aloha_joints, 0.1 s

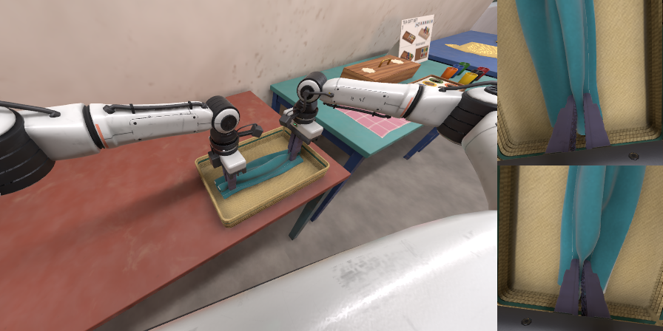R joints 84 53 -91 90 -94 83 -65, 500 -310 833, 0 0 -100, 98 21 0, 5. L joints 93 -1 -104 76 96 -77 -2, 449 -62 833, 0 1 -100, -98 -21 0, 11. Torso joints 324. Base. Head -18 50. Camera 143 -24 1288, 61 -20 -77, -31 -95 0
[1.619, -0.021, -1.822, 1.327, 1.677, -1.346, -0.031, 0.09, 1.458, 0.927, -1.590, 1.579, -1.640, 1.457, -1.128, 0.04, 0.324, 0.000, 0.000, 0.000, -0.315, 0.874]

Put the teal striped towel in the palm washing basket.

[1.615, -0.022, -1.824, 1.324, 1.675, -1.344, -0.032, 0.05, 1.456, 0.925, -1.591, 1.574, -1.641, 1.455, -1.133, 0.00, 0.324, 0.000, 0.000, 0.001, -0.313, 0.874]
